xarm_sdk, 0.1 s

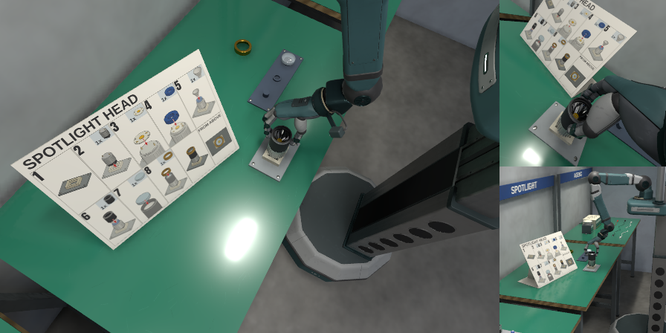R 392 146 109, 0 23 -97, 100 5 1, 48, tips 14 14 124, 24 76 126, 7 77 125. Camera 345 534 757, 11 -39 -92, -89 -45 8
arm.set_servo_cartesian([391.6, 145.8, 109.2, 179.6, -13.3, 92.9])
arm.set_gripper_position(424)
arm.move_thumb(13.8, 13.6, 124.5)
arm.move_index(23.7, 76.3, 125.6)
arm.move_middle(6.6, 76.8, 125.1)

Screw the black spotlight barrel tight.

arm.set_servo_cartesian([391.4, 143.7, 108.3, 179.9, -25.8, 78.6])
arm.set_gripper_position(295)
arm.move_thumb(16.8, 25.6, 123.5)
arm.move_index(23.1, 71.7, 125.0)
arm.move_middle(6.4, 71.4, 124.2)
